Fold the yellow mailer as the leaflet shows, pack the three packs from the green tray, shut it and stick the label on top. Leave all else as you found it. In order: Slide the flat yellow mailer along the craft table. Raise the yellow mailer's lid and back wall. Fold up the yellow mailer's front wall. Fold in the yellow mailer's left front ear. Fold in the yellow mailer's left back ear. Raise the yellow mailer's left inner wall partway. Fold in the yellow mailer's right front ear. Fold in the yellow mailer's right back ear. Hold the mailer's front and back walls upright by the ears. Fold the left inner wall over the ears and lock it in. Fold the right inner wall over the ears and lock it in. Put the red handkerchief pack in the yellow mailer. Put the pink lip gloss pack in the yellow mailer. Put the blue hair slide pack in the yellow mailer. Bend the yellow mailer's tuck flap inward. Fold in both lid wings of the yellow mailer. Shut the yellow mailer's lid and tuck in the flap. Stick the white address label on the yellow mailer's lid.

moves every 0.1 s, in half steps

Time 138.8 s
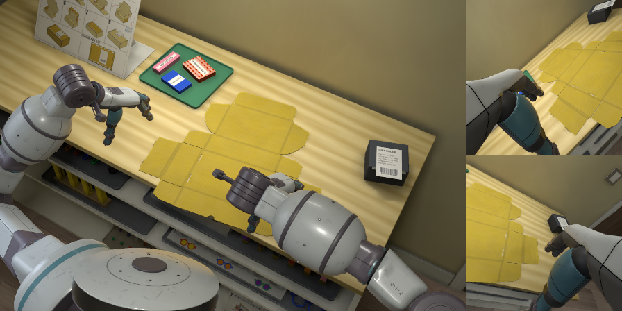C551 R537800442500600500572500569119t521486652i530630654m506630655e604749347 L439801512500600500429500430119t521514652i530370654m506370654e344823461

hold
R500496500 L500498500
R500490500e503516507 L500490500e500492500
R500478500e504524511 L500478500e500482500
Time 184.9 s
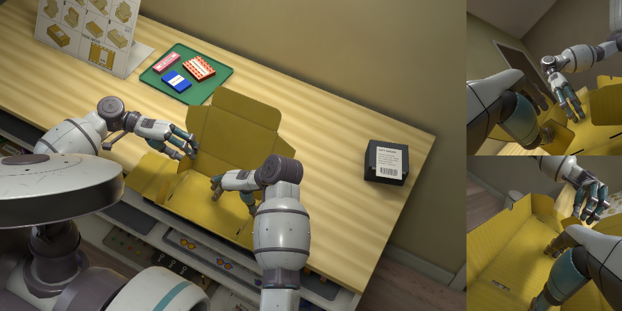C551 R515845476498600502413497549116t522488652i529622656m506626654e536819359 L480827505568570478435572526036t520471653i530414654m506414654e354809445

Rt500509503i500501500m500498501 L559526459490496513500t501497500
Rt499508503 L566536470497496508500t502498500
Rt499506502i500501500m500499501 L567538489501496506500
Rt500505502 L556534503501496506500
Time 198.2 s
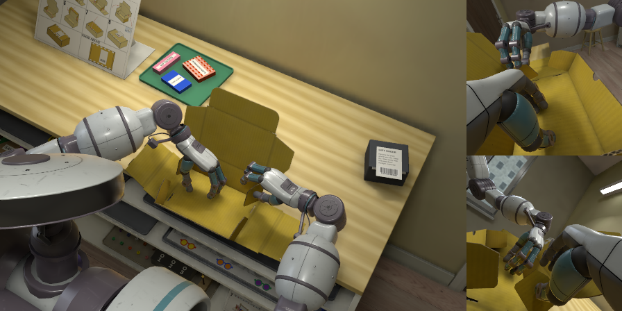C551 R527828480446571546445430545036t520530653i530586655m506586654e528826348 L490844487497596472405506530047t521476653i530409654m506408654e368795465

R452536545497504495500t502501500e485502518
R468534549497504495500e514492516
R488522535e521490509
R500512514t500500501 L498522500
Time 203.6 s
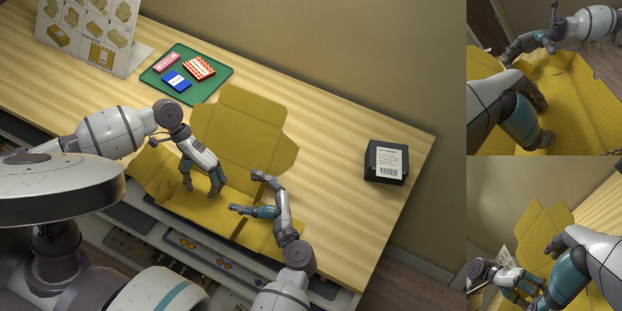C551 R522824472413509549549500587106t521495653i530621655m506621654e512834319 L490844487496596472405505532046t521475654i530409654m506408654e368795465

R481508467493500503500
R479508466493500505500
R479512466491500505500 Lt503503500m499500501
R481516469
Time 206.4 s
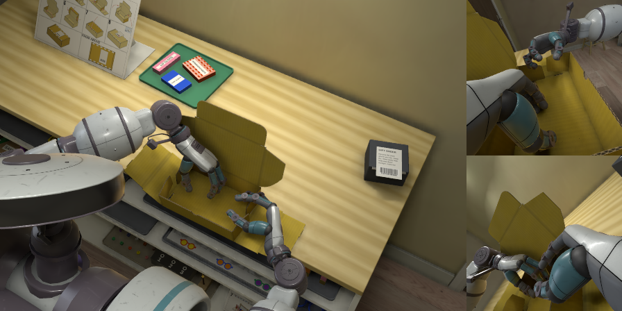C551 R516828462414509549549494587035t522533653i530579655m508598655e505835310 L490844487498596473405506530048t523477653i530409654m506408654e367796465

R499514506500500502500t499503500m498486499 Lt499491499i500505499m500503499
Rt499502500m498486499 Lt499490499i500505499
R497514504500500502500t499500500m498489499 Lt499492500i500502500
R497514504500500502500t500510497i500494498m498495498 Lt499495500i500499501m500501501
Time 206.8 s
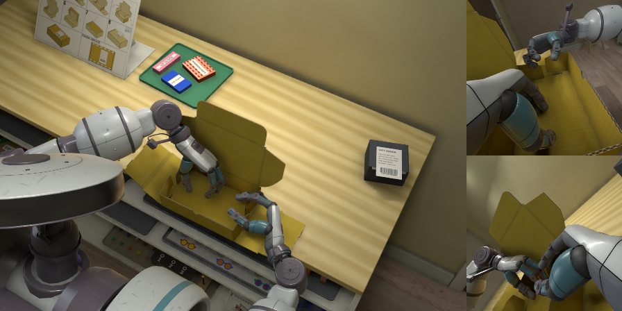C551 R516828463414509550549492587030t522535654i530579655m508591656e504835311 L489844487497596473405505531042t523475653i529414654m506410653e367795465

R497516506500500502500t501522493i499487495m498492496 Lt499496500i500497501m500500501
R497516506500500502500t502526491i499485494m498490496 Lt499498500
R499514506502500502500t501517494e504498501 Li500498500
R499514506502500502500t501508497i500495498e515496496 Lt499499500i500498500m500499501
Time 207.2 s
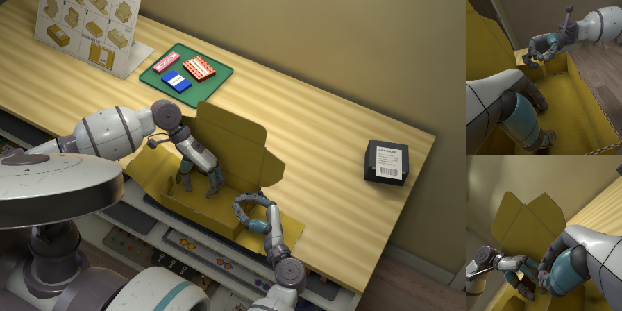C551 R516829464414509550549489586004t523554648i529568651m508588653e504835312 L489844487497596473405505531043t523475653i530411655m506410654e367795465

R501514506500500500500t500505498i500496499m498494499e519496495
R501516506500500500500t500503499i500498499e513498496
R501516506502500502500t499500500i500499500m499497500 Lt499500500i500499500
R501516506502500500500t499496502i500502501m499498501 Lm500498501
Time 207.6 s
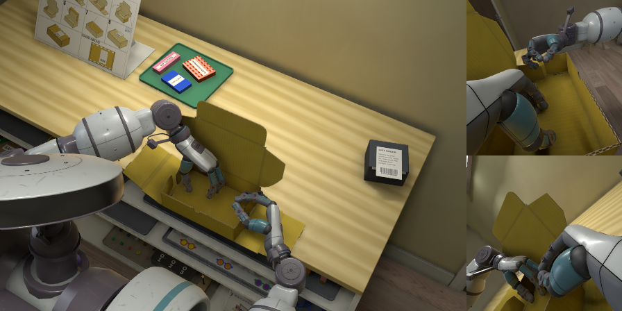C551 R516829465414509551549484586003t524553648i529569651m507585653e506835312 L490844487497596473405505530044t523475653i530410655m506411654e367795465

R501516508502498500500t499493502i500503501m499500500
R503518509504498501500t498491502i500504501m499500500
Rt497491502i501505501
R501516504500500502500t496492502m498501500
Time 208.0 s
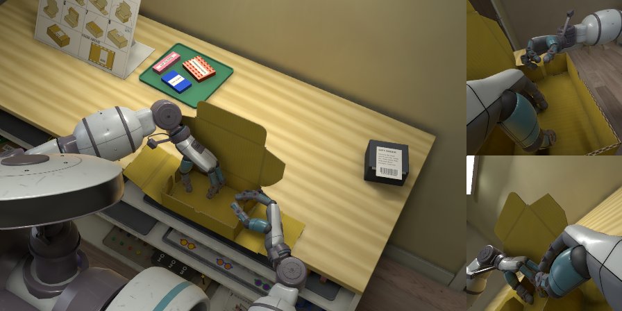C551 R517829466414509551548481585011t527548650i529574653m508585653e505835313 L490844487497596473405505531045t523475653i530409655m506411654e368795465

Rt495495502i500501501m498500501
Rt495498500i500498500m498499500
Rt496500500
Rt496497501i500499500m499499500
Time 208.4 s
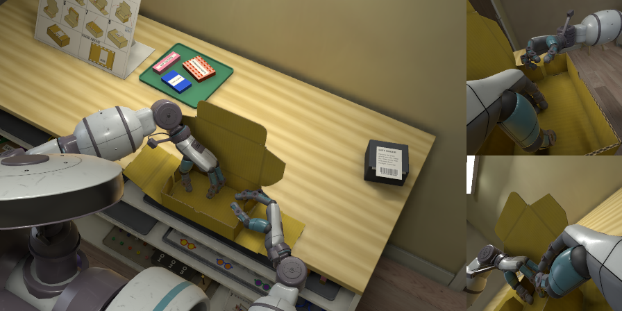C551 R517829466414510551548480585012t527548651i530574653m507586654e505835313 L490844487497596472405506531045t523475653i530409655m506411654e368795465

Rt495495501i500502500m499500500 L500518498500500498500
Rt495494501 L499516496509500491500t499501500i500499500m500497501
Rt495493501i500503500 L497512493520500487500t499502500i500497500m500496501
Rt495494501i500501501 L495506491527500482500t498503500m500496500
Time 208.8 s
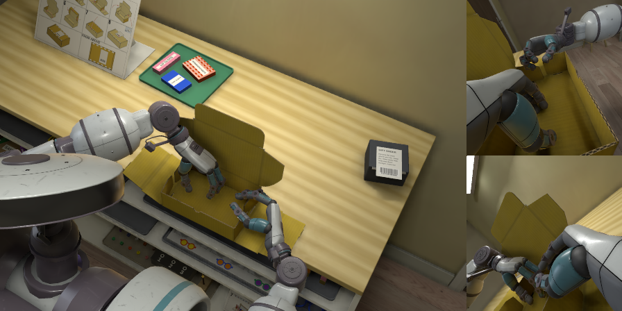C551 R517829466414510551548480585014t527546651i530576653m507586654e506835313 L489844487500598480405507531047t523475653i530408655m506408654e364796464

Rt495497501i500499500 L495492491530500480500t498503501
Rt495499500i500497500m498499500 L495468493527502482500t498503501
Rt495498500i500498499 L495438493520500487500
Rt495496500i500501500m498501500 L495412491509500491500
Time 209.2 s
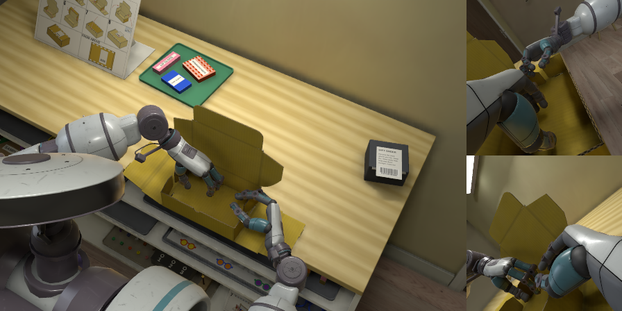C551 R517829466414510551548480585012t526547651i530574653m507585654e506835313 L489837486512599498406512533052t521479653i530406655m506406654e355795461

Rt496494501 L487404492503500494500t500499500
Rt496495501m499501500 L470406499504500490500
Rt496497501i500499500m499500500 L443428513507500485500
Rt496499500i500498500 L415466527508500475500
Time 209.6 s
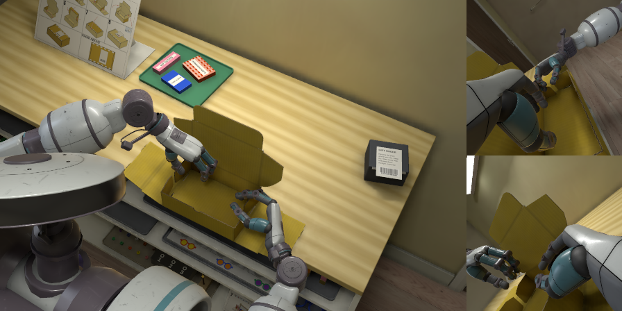C551 R517829466414509551548480585014t526546651i530576654m507585654e505835313 L483818486519598503407517534052t521478653i530406655m506406654e345789462

L397498538511500467500
Rt496497500i499500500 L388516543512498463500
Rt495495501i500502500m499501500 L391518545514498464500e385474421
L396518544514498466500e400470427
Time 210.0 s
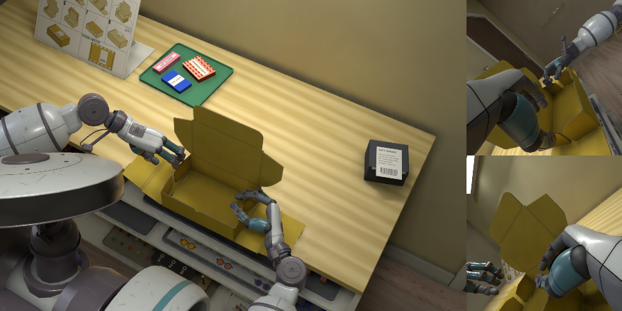C551 R517829466414510551548480585012t526547651i529575654m507585654e506835313 L463818494542590511414536535052t521478653i530406655m506406654e320784448

L400518543513500468500e423486427
Rt496497501i500499500 L398520542513500468500e446514418
L398522544512498465500e468540410
L395528546508498465500e490556413
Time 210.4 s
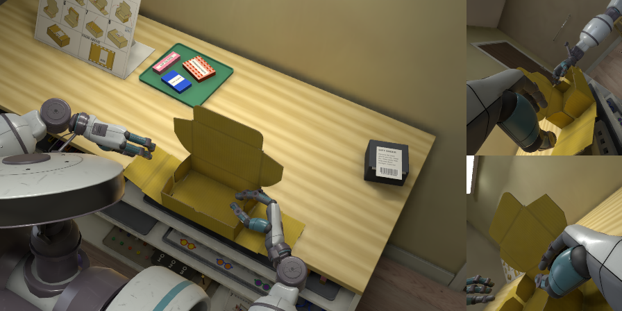C551 R517829466414510551548481585013t526546651i530575654m507585653e506835313 L443819503562577518424552539052t521478653i530406655m506406654e308785432

L397536548503498466500e510564427
Rt495495501i500501501 L403552551495498469500e526564450
Rt495494501i500502501m498501501 L415564547488498474500e537556474
Rt495493501i500502500m498502501 L448574532490498484500e538544488
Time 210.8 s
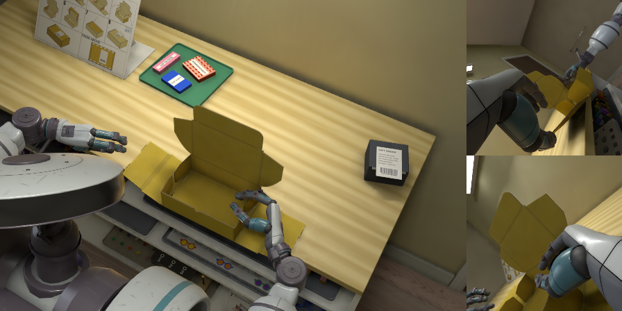C551 R517829466414510551548481585014t526546652i530576654m507585654e506835313 L424828512577562517437568537052t521478653i530406655m506406654e312797421

Rt495492501i500502500 L483574516495498493500e533532495
L502552502
hold
Rt495496501i500499500m499501500 L500504502
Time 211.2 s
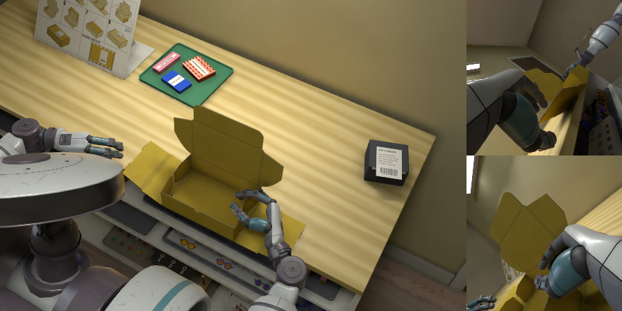C551 R517829466414510551548481585017t526544652i530578654m507586654e506835313 L422837513579559516439572535052t521478653i530406655m506406654e317802420

Rt496498500i500498499
L504504501
Rm499500500 L526504492500502500500
Rt495498501i500499500 L548502481
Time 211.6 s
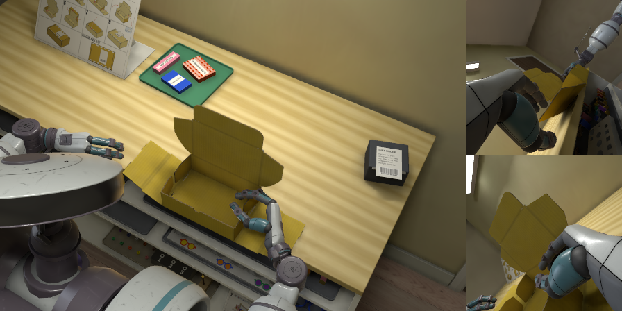C551 R517829466414510551548481585014t527546651i530576653m507586654e506835313 L423837513579559516439571535052t521478653i530406655m506406654e317802420

Rt496500500i500497500m499498500 L559488475500504502500
Rt496501499m498498499 L557472475500504502500e497496506
Rt495498500i500499500m498500500 L552458476500506500500
Rt495495501i500502500 L549458475500508500500
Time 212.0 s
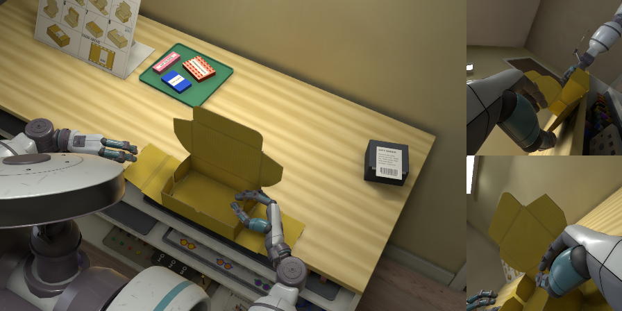C551 R517829466414510551548480585010t527549650i530573653m507584654e505835313 L435832507579560514440571537052t521478653i530406655m506406654e318802421

Rt495493502i500503501m498502501 L550460478500512500500
Rt495492502i500503501 L554466478500514500500
Rt495492502 L560474477498518500500e523500534
Rt495492501i500502500 L563478476498520500500e528500539
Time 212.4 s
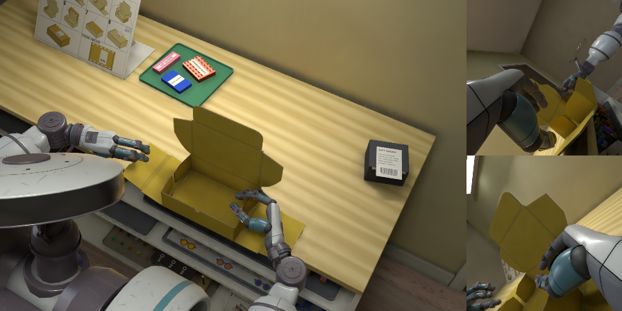C551 R517829466414510551548480585014t526546652i530576654m507585654e506835313 L444825502580560508442571541052t521478653i530406655m506406654e321802426

L565484476500522500500e538504543
Rm499502500 L565490476500524500500e548508544
R500518500 L564496478500530502500e556506554
Rt496496501i500499500m499501500 L566500480501530506500e559502558
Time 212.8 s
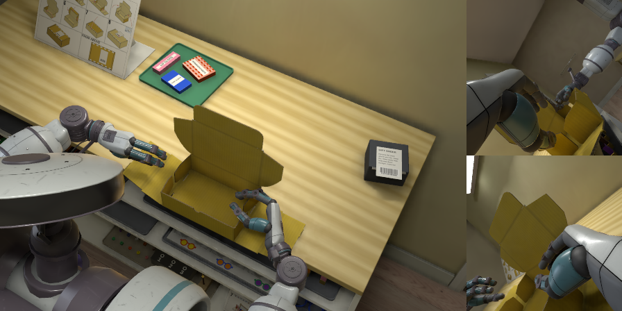C551 R517829466414510550548481585016t526545651i530578654m507586654e506835313 L457822496580560495450571550052t521478653i530406655m506406654e330803436

Rt496498500i500497499m499499499 L565506476504520511500e546500544
Rt495500500i500496499 L564512470505506517500e524496526
Rt495499500 L550522468503492521500
Rt495499500 L537526474500482524500
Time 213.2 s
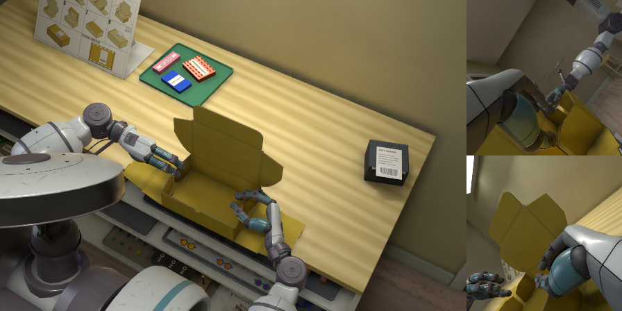C551 R517829466414510551548481585012t527547651i530575653m508584653e506835313 L469824490573567488450565558052t521478653i530406655m506406654e336802442

L520528479498474522500
Rt496496501 L509524483499468520500
Rt496495501i500501500 L500534486501472518500t506503500
Rt496494502m498501501 L498544488503482517500t510506501
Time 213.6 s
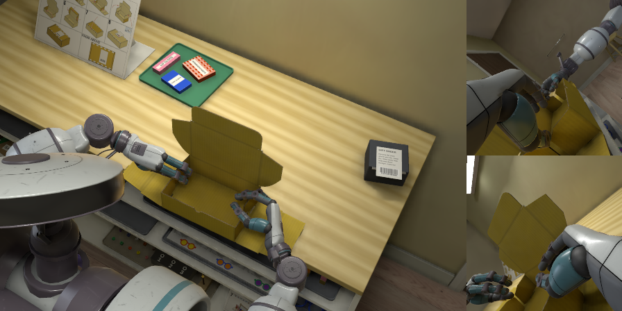C551 R517829466414510551548480585010t526548651i530574653m508584653e505835314 L473828486563578501431555547046t514472652i530406655m506406654e329799440

Rt496493502i500502501m498502501 L499540494500490510500t512511502
Rt496493502i500502501 L501532496497496506500t514514503
Rt496492501 Lt513516503
Ri500502500 Lt515519503
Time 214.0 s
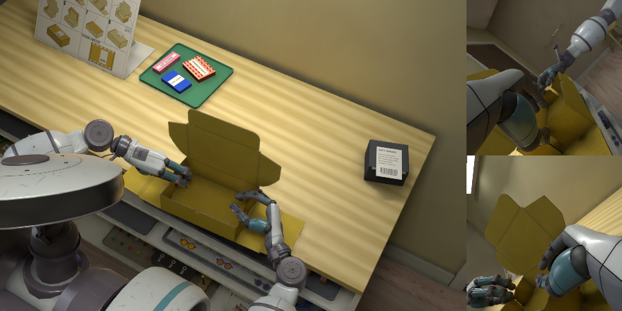C551 R517829466414510550548480585013t525547652i530576654m507584654e505835313 L472831486557582507425549545041t515467650i530406655m506406654e327797440

Rt496491501 Lt511511503i500502500m500501500
Rm498503501 L502526500497492504500t507509503i500505500m500504500
L502530502499488506500t506508503i500505500m500504500
Rt496495501i500499500 L502530500500490510500i500505500m500504500
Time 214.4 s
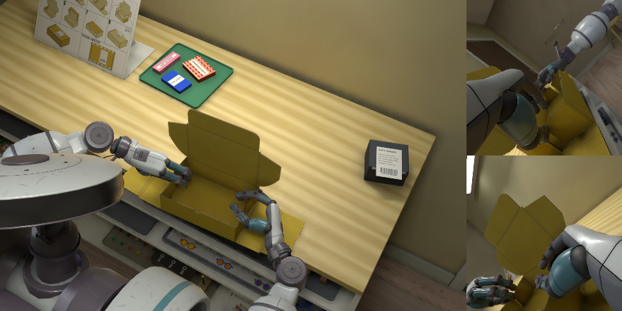C551 R516829466414510550548480586015t526545651i530578654m507584654e506835313 L472832486555583511422547542033t515463650i530410655m506409654e326796440

Rt496497501i500498500m499502500 L504528501502496512500i500505500m500504500e496486514
Rm499501500 L504528501504498515500i500505500m500504500
L504528501505500517500i500505500m500504501
Rt496495501 L504530501505500519500i500505500m500504500
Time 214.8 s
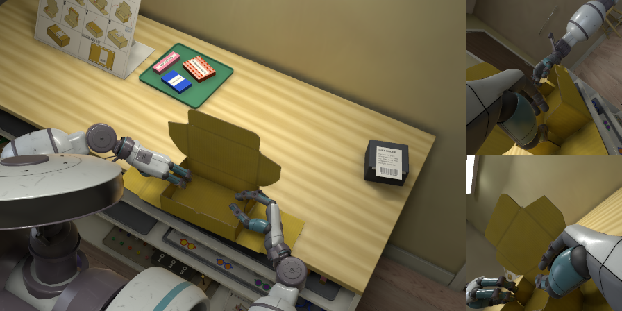C551 R516829465414510550548480585014t526546652i530576654m507584654e505835313 L472833486547587517417536542025t513461649i529417655m506414654e325791445

Rt496494501i500501500m498502500 L504530503505500519500i500505500m500505500
Ri500502500 L502532500505500519500t508515504i500505500m500505500
Rt496493501 L502532500503500519500i500505500m500505500
L502532502503500519500i500506500m500505500
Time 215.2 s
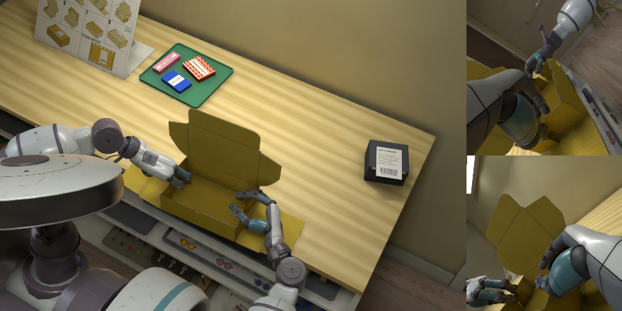C551 R516829466414510551548480585016t526545652i530578654m507585654e505835313 L472834486535591522413523544017t513459649i529423655m506420655e327789449

Rt496495501 L500532502503500519500i500506500m500505500
Rt496497501i500499500 L500534502505500519500i500506500m500505500
Rt496497500i500498500m499501501 L501528504505500517500i500506500m500505500
L501502506506500513500i500506500m500505500
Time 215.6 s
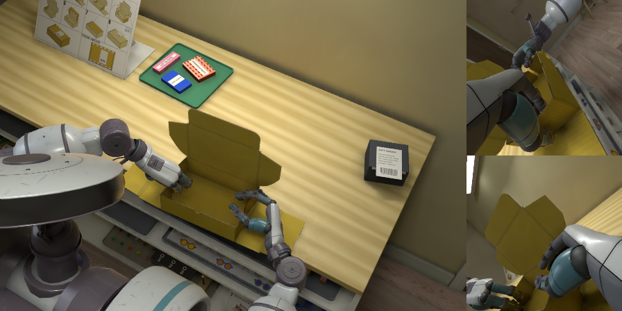C551 R517829466414510551548480585017t526544652i530577654m507585654e506835313 L471838486524593527411510545025t521474653i529430655m506426655e330789452

Rt496497500 L496502501503500509500i500505500m500505500
Ri500501500m498502500 L495506503500498500500m500505500
Ri500501500 L493506505495500493500m500505500
L493506507492500487500t500493500i500503499m500501500
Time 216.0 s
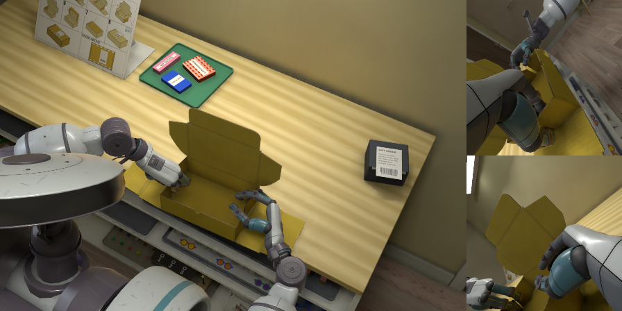C551 R517829466414510551548480585017t526544652i530577654m507585654e505835313 L470838487521594528411507545021t521475653i529435655m506432655e330789452

Rt496498500i500499500m499501500 L493504507491500482500t501482497i500509496m500503498
Rt496500500i500498500m499500500 L493506503491500482500t500494500i501500500m500502500
Ri500498499 L493506505492500485500t500497501i500498501
Rt496500500 Lt500498502i500498501
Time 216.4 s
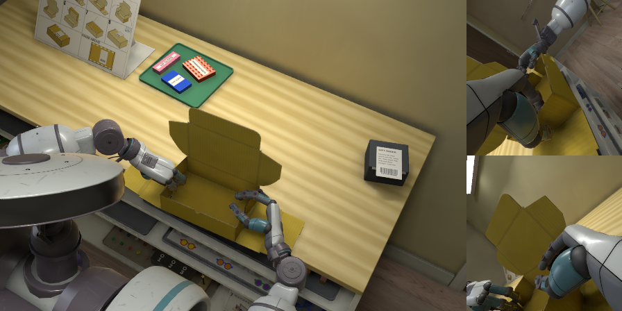C551 R517829466414510551548480585015t526544652i530575654m507585654e505835313 L469839487533592521413521544009t521465653i530436655m506435655e326789449

Rt496499500 L497504504t500494500
Lt500492500
Lt500492500
Lt500493500
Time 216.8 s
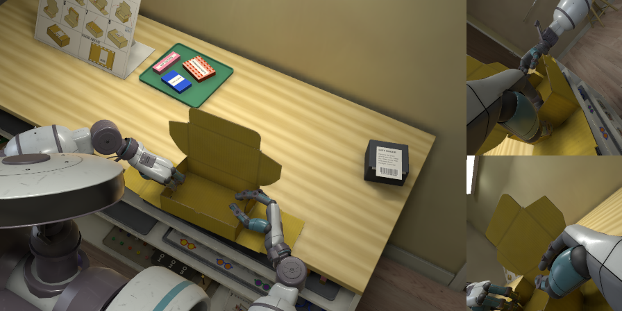C551 R517829466414510551548480585015t526544652i530575653m507585654e505835313 L469838488534592521413522544001t522457654i530435655m506435655e325788448

Rt496500500 Lt500493500
Lt501488496i499509497m500504498
Lt502477490i499518492m500508495
Lt504467485i499525489m501512494
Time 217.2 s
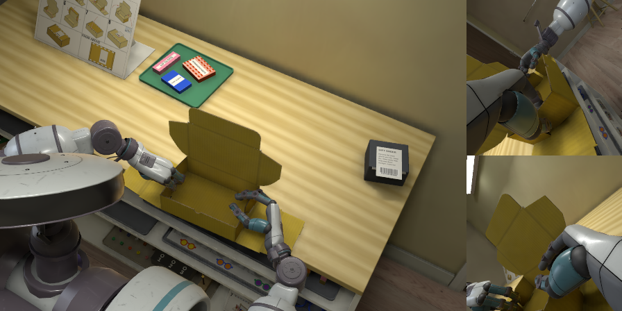C551 R517829466414510551548480585015t526545652i530575653m508585654e505835313 L469839488534592521413522544000t522453653i530436655m506437653e325788448

L504506501503500509500t504468486i499524489m501510495
Rt496498500 L504508501508500515500
Ri500501501 L504510499511500522500
L504514499511500522500i500524488
